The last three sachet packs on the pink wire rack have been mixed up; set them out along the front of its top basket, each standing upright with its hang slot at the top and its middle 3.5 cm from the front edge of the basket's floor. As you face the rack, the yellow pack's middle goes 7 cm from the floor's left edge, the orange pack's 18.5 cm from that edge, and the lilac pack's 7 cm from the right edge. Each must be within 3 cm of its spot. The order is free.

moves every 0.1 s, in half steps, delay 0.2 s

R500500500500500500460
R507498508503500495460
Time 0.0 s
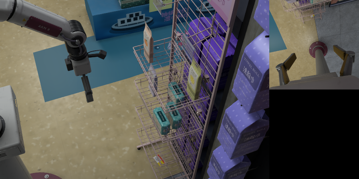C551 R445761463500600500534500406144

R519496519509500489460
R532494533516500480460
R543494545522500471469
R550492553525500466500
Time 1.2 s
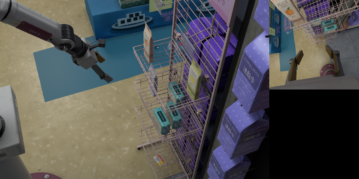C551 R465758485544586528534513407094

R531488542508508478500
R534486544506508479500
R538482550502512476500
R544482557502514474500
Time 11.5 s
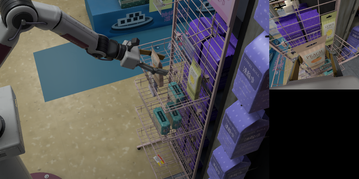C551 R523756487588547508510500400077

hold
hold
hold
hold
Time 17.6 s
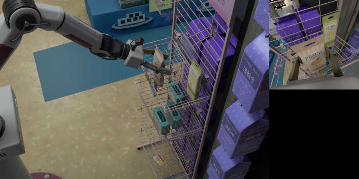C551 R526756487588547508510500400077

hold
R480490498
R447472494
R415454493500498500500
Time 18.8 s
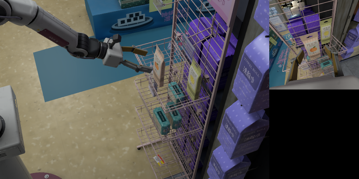C551 R505745479587547518521498402086

R524498433498484501500
R530498433497484499500
R536498433497484499500
R546498436497484499500
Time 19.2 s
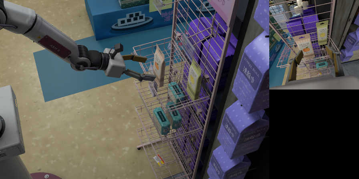C551 R508745470585547525530496405094

R554496440500484500500
R565496449500484500500
R577496459502484499500
R590496478503484501500
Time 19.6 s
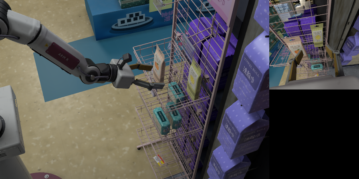C551 R515744459582547532539495408094

R599496500505484503500
R597496518505486503500
R584496531505488503500
R560496528
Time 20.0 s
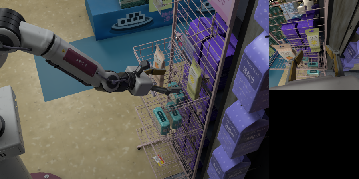C551 R532743454578547542549498413094

R532498521503496501500
R511498509
hold
R500498500
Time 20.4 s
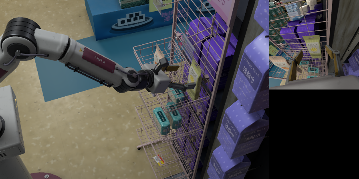C551 R541743458575547546553500415094

hold
R511506507
R525518519
R542528530
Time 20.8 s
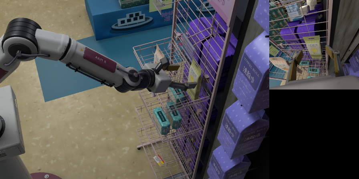C551 R541743459575547547553500415094

R550534536500502500500
R551532533
R546530529
R539524523
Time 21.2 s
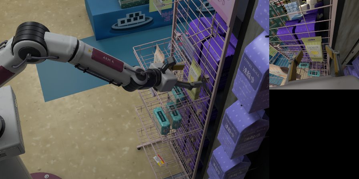C551 R548747463575547546552500415094

R532518519
R521512512
R511506507
hold
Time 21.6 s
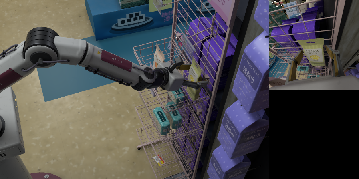C551 R555751467575547546552500415094

hold
hold
R500500500500500500467
hold
hold
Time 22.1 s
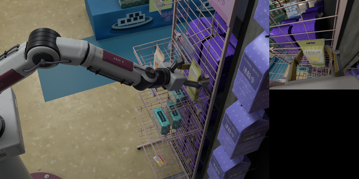C551 R555752468575547546552500415094

hold
hold
hold
hold
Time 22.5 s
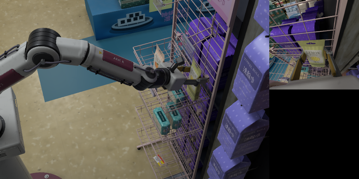C551 R555752468575547546552500415062

R500492500
R500482500
R499466503502502499500
R494454506506504498500
R485438518509506497500
R476428529513510496500
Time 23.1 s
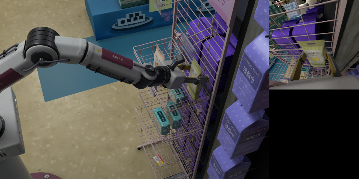C551 R555747468576546546551501414062

R470430544513510496500
R466440549511510496500
R467456553508508497500
R468466555503506497500
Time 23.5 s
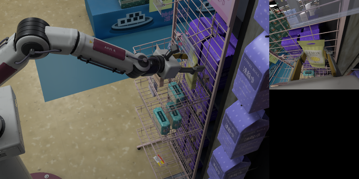C551 R551737473579542545547506412062

R469476559
R467478566497502497500
R462484580492500496500
R457486591491498497500
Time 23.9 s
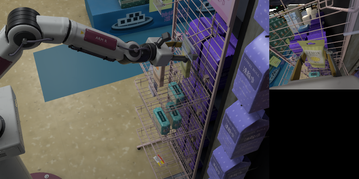C551 R546731483581539543544507411062

R454494589491496497500
R456496582491496499500
R457502574491496499500
R459502571492496501500
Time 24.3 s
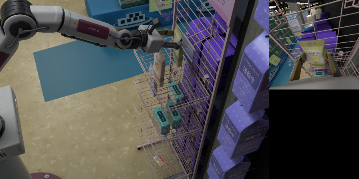C551 R539729497582540542545501411062

R455504568492496501500
R450504565494496502500
R446510560497496503500
R442518553
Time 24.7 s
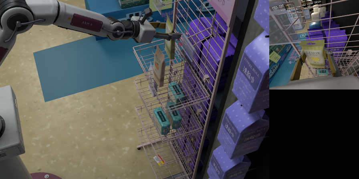C551 R531729509581542541547497412062

R441532543499500504500
R438544529499504504500
R442556511500508506500
R446566497502510506500
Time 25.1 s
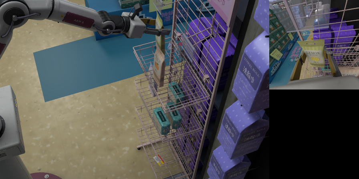C551 R522733518580544542548497412062

R460564488502510506500
R472558486502508506500
R485544488501506504500
R492532494
